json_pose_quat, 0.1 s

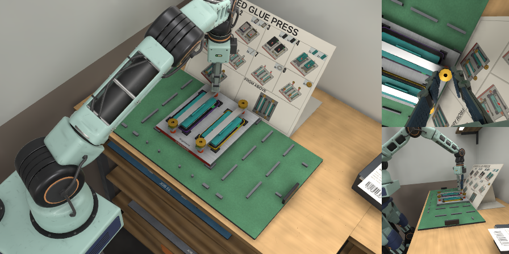R 640 -18 86, 0 1 -100, 85 53 0, 27. Base. Camera -250 -516 1137, 52 34 -78, 56 -83 1
{"arm": {"position": [0.640, -0.018, 0.086], "rotation": [0.001, -0.483, -0.876, -0.003], "gripper": 0.027}, "base": [0.000, 0.000, 0.000]}

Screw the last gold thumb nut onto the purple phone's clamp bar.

{"arm": {"position": [0.640, -0.018, 0.084], "rotation": [0.001, -0.686, -0.727, -0.001], "gripper": 0.019}}
